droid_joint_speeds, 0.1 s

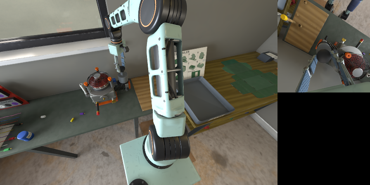R joints 14 36 28 81 -17 67 -28, 589 39 1077, 1 0 -100, -69 73 0, 54. Torso joints 411. Base. Camera -10 111 1539, 57 -20 -79, -33 -94 0

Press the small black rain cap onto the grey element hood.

[0.00, 0.01, -0.01, -0.01, 0.00, -0.01, 0.00, 0.68, 0.000, 0.000, 0.000, 0.00]
